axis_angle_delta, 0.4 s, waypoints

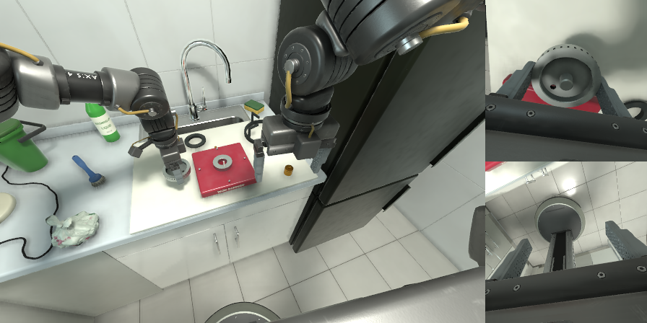R 356 -153 272, 0 0 -100, 0 -100 0, 110. L 577 117 85, 0 0 -100, 97 23 0, 87. Base. Head -11 47. Camera 129 -15 562, 67 -13 -73, -20 -98 0

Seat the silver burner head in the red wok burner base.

right position: 0.0 0.0 0.0
left position: 1.1 -7.1 4.2; rotation: 0.01 -0.01 -1.00 28.8; gripper: 7.7
